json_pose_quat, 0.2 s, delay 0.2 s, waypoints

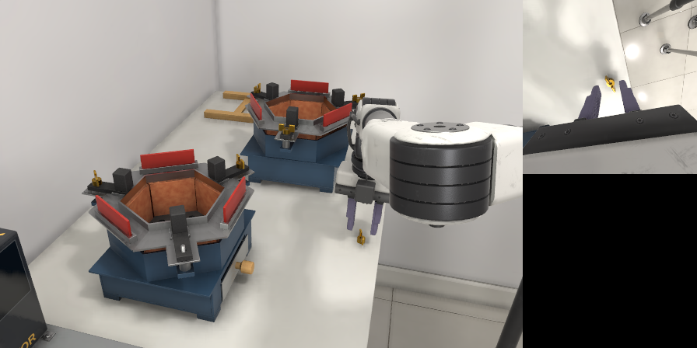R 485 -234 819, 1 0 -100, -83 56 -1, 34. Base. Camera 849 461 1369, -20 -84 -50, -97 23 0
{"arm": {"position": [0.485, -0.234, 0.819], "rotation": [0.004, -0.471, 0.882, -0.002], "gripper": 0.034}, "base": [0.000, 0.000, 0.000]}

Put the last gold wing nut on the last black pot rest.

{"arm": {"position": [0.486, -0.232, 0.803], "rotation": [0.003, -0.473, 0.881, -0.002]}}
